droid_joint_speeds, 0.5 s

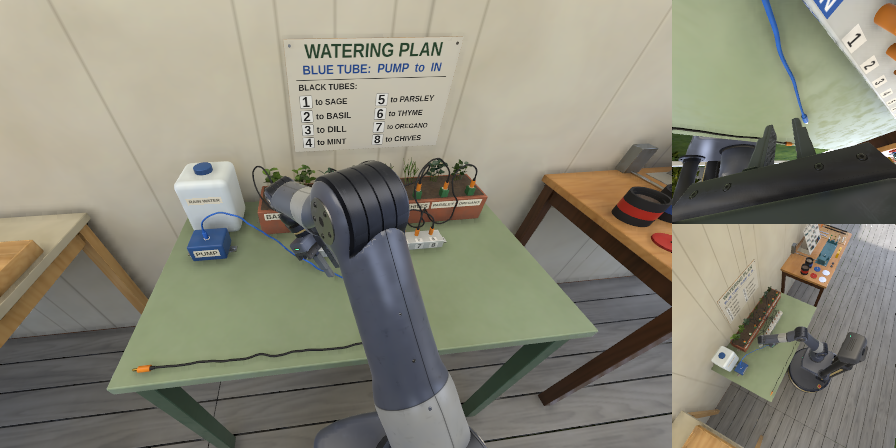R joints -24 44 69 -17 99 -28, 465 109 71, -35 -48 -81, 81 -59 0, 25. Torso joints 375. Base. Head -6 41. Camera 25 146 609, 75 -7 -66, -10 -100 0

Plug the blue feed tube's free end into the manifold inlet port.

[0.06, 0.04, 0.18, -0.30, -0.06, -0.18, 0.77, 0.000, 0.000, 0.000, 0.000, 0.00, 0.00]
